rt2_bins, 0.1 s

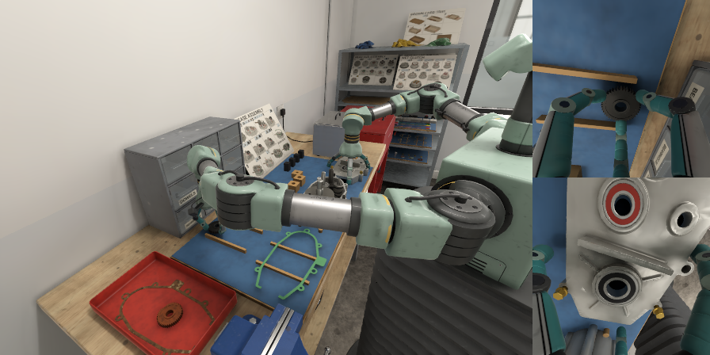R 544 -213 36, 0 -2 -100, -99 -14 0, 142, tips 0 -99 136, 86 49 135, -85 49 136. L 600 409 41, -1 0 -100, 50 86 -1, 49, tips 0 32 146, 28 -16 146, -28 -17 146. Base. Camera -47 655 567, 72 -51 -47, -60 -80 -6

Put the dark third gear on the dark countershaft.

0 128 128 128 128 128 128 0 128 128 128 128 128 128 128 128 128 127 124 137 128 128 123 194 128 128 128 128 128 128 128 128 128 128 128 128
